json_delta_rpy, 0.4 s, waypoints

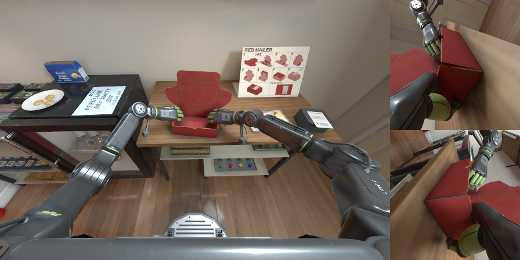R 600 -124 846, 61 4 -79, 10 99 13, 37, tips 15 31 124, 21 84 125, 4 82 125, -13 78 122, -28 72 109. L 621 111 844, 58 -17 -80, 7 98 -16, 4, tips 14 -49 121, 20 -66 125, 4 -69 124, -12 -71 122, -28 -74 110. Base. Head 0 50. Camera 96 0 1377, 64 0 -77, 0 -100 0

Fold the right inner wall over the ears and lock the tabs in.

{"right": {"position": {"x": 1.9, "y": -3.8, "z": 3.1}, "rotation": {"roll": 0.2, "pitch": 0.1, "yaw": -0.2}, "grip": 0.31, "thumb": {"thumb_x": 0.6, "thumb_y": 7.4, "thumb_z": -1.5}, "index": {"index_x": 0.0, "index_y": -4.0, "index_z": 0.0}, "middle": {"middle_x": 0.0, "middle_y": -2.1, "middle_z": 0.0}, "ring": {"ring_x": 0.0, "ring_y": -0.7, "ring_z": 0.0}, "little": {"little_x": 0.1, "little_y": 4.1, "little_z": 0.1}}, "left": {"position": {"x": -1.4, "y": 2.1, "z": -19.8}, "rotation": {"roll": 0.9, "pitch": -1.0, "yaw": -0.1}, "grip": 0.00, "thumb": {"thumb_x": 5.7, "thumb_y": -27.9, "thumb_z": -17.8}, "index": {"index_x": -0.6, "index_y": 20.8, "index_z": -7.9}, "middle": {"middle_x": 0.1, "middle_y": 4.7, "middle_z": -1.5}, "ring": {"ring_x": 0.3, "ring_y": 5.7, "ring_z": -1.2}, "little": {"little_x": 0.1, "little_y": 1.8, "little_z": -0.1}}, "base": {"forward": -0.1, "left": 0.0, "turn_left": 0.0}}
